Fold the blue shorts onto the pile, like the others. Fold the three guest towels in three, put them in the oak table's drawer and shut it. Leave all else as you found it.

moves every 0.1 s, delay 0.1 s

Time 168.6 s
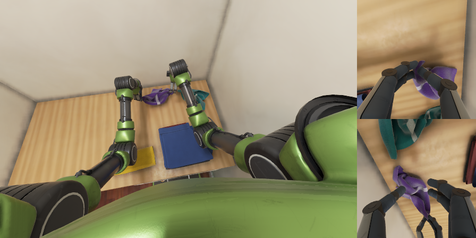C564 R492666387481598499506501400044t500469646i512530646m488530647e536642294 L437677377499600502514498599000t500509645i512496647m488492645e442642274 E488564

R502489477498502513500 L496450489506500501500
R500490477498502513500 L495450488506500501500
R499490477498502513500 L494450487506500501500
R498491477499501513500 L493450486505500501500
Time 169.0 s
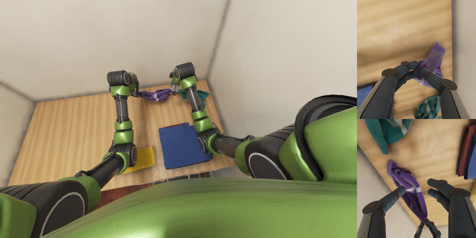C564 R492663381467594499504500400044t500469646i512530646m488530647e540645289 L435661375498600509514491599000t500509645i512496647m488492645e441643274 E488564

R497491478499501513500 L492451486505500502500
R496492478499501513500 L492451485505500502500
R496491479499502513500 L491452485505500502500
R495491480499502514500 L491452485506500501500
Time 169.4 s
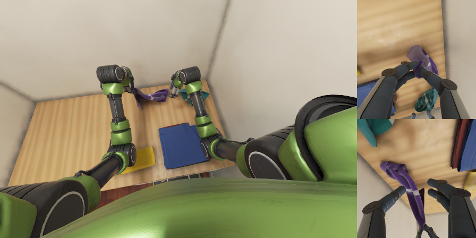C564 R491660374454589498502499400044t500469646i512530646m488530647e543648283 L433646371497599515514486598000t500509645i512496647m488492645e440642275 E488564

R494492481499502514500 L490453485506500501500
R492492482499501514500 L490453485507500501500
R490492483499501513500 L488454484507500502500
R487492483500500513500 L487455484508500502500
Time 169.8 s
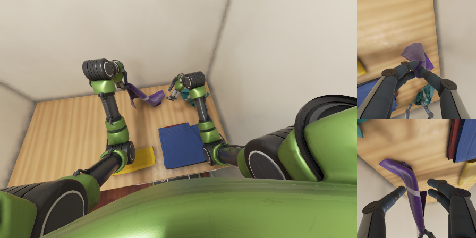C564 R488658368441581499500499400044t500469646i512530646m488530647e546650277 L430631366495597522515479597000t500509645i512496647m488492645e438641277 E488564

R484492483500500513500 L485456483508500502500
R481493482500500514500 L483456482509500502500
R478492482501500514500 L481457481509500502500
R475493482501500514500 L480457481509500502500
